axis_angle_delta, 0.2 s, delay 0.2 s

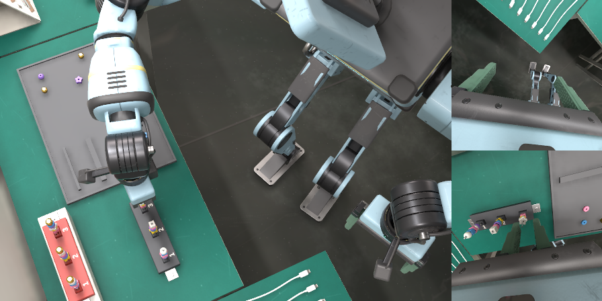R 602 -150 902, 0 0 -100, -42 -91 0, 25. L 426 284 1056, 0 0 -100, 0 -100 0, 110. Base. Camera 833 216 2099, -32 -22 -92, -64 76 4

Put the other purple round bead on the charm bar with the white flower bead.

right position: -1.6 -8.4 0.5; rotation: 0.18 0.14 -0.97 1.9; gripper: 2.2
left position: 0.0 0.0 0.0
base: 0.0 0.0 0.0
